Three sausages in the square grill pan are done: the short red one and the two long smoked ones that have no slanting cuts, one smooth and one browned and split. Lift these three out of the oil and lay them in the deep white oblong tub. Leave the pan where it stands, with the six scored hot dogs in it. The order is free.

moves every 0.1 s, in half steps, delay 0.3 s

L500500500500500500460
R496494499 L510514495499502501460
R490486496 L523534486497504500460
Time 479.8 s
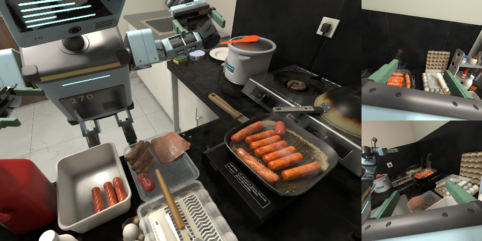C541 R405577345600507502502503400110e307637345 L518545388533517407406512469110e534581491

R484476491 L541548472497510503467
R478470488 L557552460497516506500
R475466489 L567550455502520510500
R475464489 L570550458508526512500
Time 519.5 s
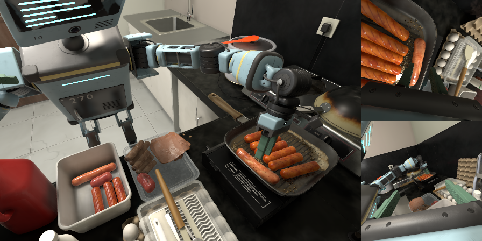C541 R396564341600507502502503400110e304628342 L561621336483593469425467443038e530578418

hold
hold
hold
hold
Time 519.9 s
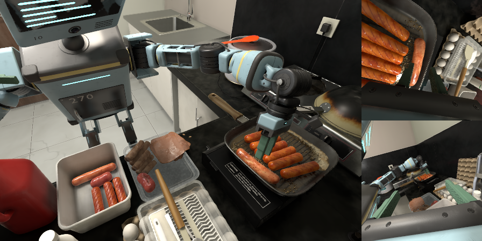C541 R396564341600507502502503400110e304628342 L561621336483593469425467443038e530578418

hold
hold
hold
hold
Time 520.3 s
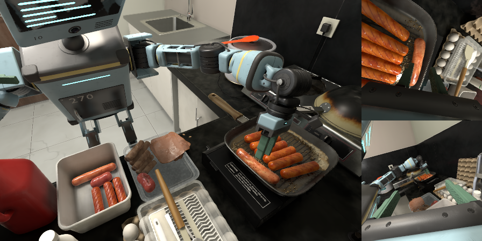C541 R396564341600507502502503400110e304628342 L561621336483593469425467443038e530578418

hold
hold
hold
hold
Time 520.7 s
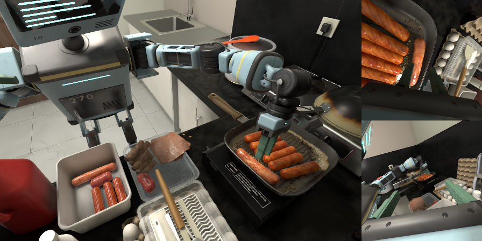C541 R396564341600507502502503400110e304628342 L561621336483593469425467443038e530578418

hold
L500516497500498500500
L500534494
L500540494500498500500
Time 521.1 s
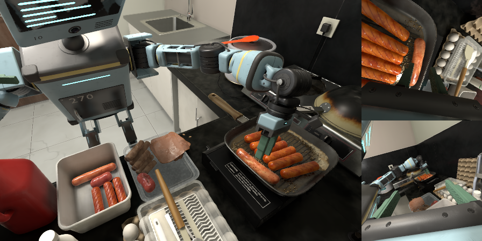C541 R396564341600507502502503400110e304628342 L561621336483593469425467443038e530578418

L500538497
L500532500
L500530500
L500524500
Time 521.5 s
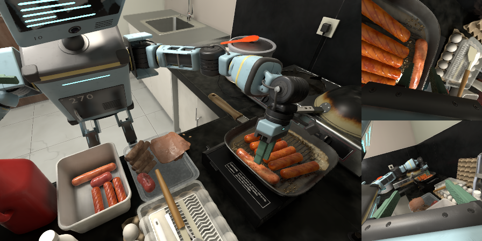C541 R396564341600507502502503400110e304628342 L561626335483593469426467442038e530580418

L500520500
hold
hold
L500500500500500500484
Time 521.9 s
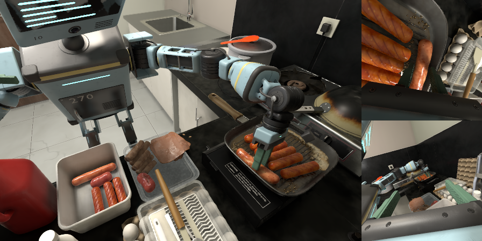C541 R396564341600507502502503400110e304628342 L561633335483593469426467442038e531583419

hold
hold
hold
hold
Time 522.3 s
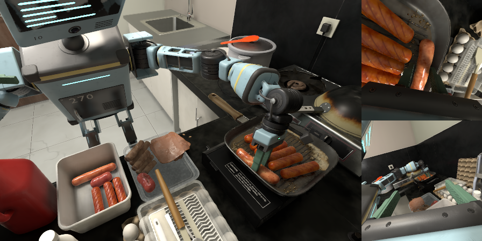C541 R396564341600507502502503400110e304628342 L561634335483593469426467442033e531584419

hold
L501478501
L500452503
L490424502497498500500
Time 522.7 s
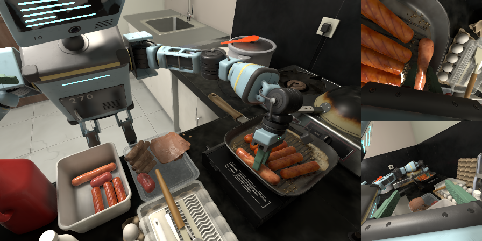C541 R396564341600507502502503400110e304628342 L561634335483593469426467442023e531584419

L480412504496494499500
L471432512493492496500
L461466516488490495500e528482571
L459482519487488496500
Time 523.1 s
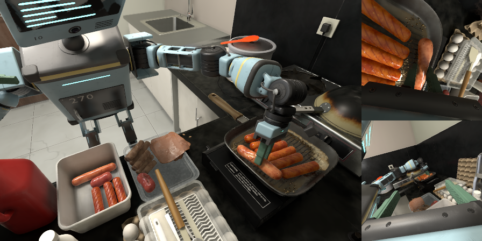C541 R396564340600507502502503400110e304628342 L560625335483593468426466441023e531580420

L454484521486488495500
L446484524481486491500
L441490527480486490500
L432490531477486487500
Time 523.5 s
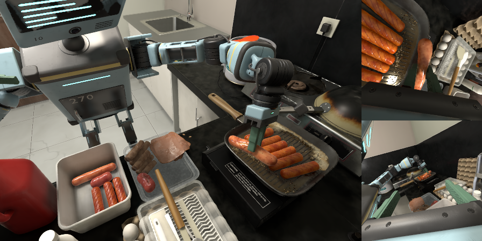C541 R396564341600507502502503400110e304628341 L553614338489591460430464439023e536575433

L423490533472484486500
L413488535471486485500
L406488534472490486500
L400488531475496489500
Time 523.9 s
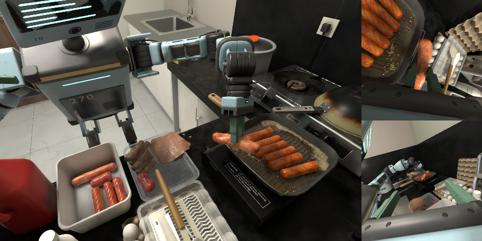C541 R396564341600507502502503400110e304628341 L540611344501584445433460437023e540577451

L395492527478500491500e498496509
L392494522486506495500
L389494513493512499500
L387500506499516501500
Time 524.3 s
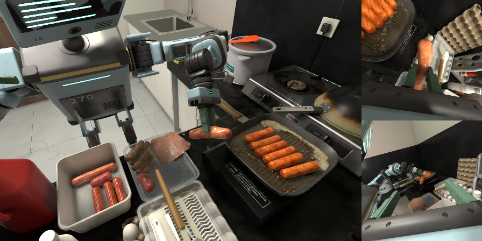C541 R396564341600507502502503400110e304628341 L520608351514569429433454442023e540579461

L384502498502520504500e494472441
L386502487504522504500e487468424
L388504478506524505500e478468413
L389510468510524507500e474470407
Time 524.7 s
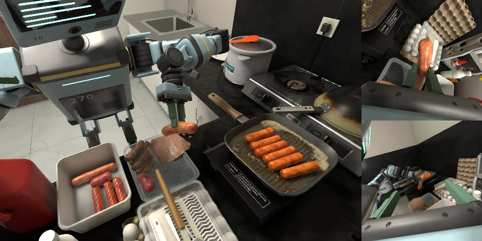C541 R396564341600507502502503400110e304628342 L495607355509564424428451450023e540576455

L393512461513524506500e463472400
L397516453519524506500e456480396
L402520447522522506500e448486397
L406524443523520507500e441488401
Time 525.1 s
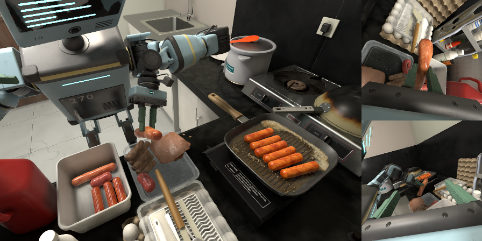C541 R396564341600507502502503400110e304628341 L470608350494568427423450461023e536569437

L413524441523516507500
L416528438523512504500
L420532436521506503500
L423534436518500500500e415510418
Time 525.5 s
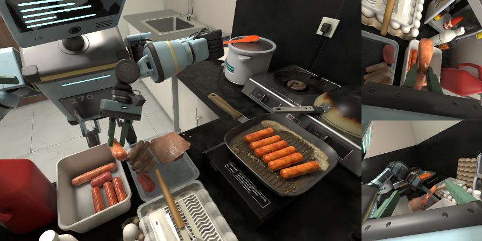C541 R396564340600507502502503400110e304628341 L449613339480578440419452466023e524565415

L427536437514494499500e410508427
L436540448508492500500
L450538466504494498500
L473526482
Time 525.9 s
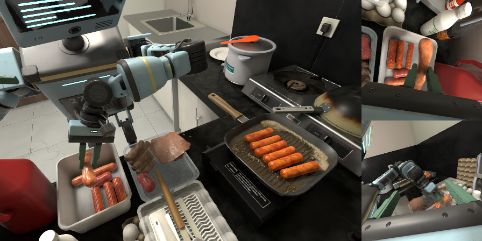C541 R396564340600507502502503400110e304628341 L431620325475586455418456462023e507567395

L490508493499498499500
L500500500
hold
hold
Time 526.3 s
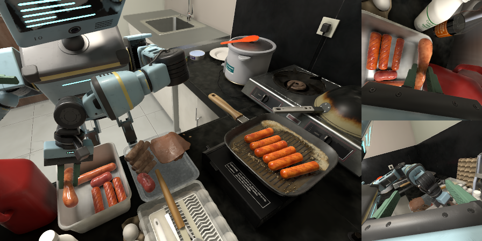C541 R396564340600507502502503400110e304628342 L419628317478588459419460457023e494571385

hold
hold
L503498500
hold
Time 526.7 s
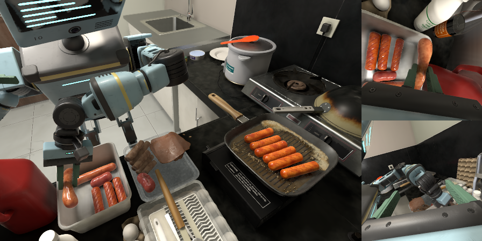C541 R396564341600507502502503400110e304628342 L419628317478588458419459457023e494571385

hold
hold
hold
hold
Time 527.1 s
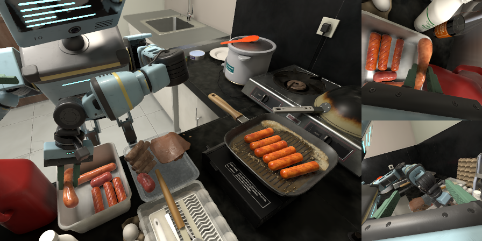C541 R396564341600507502502503400110e304628342 L420628317478588458419459457023e494571385

hold
hold
hold
hold
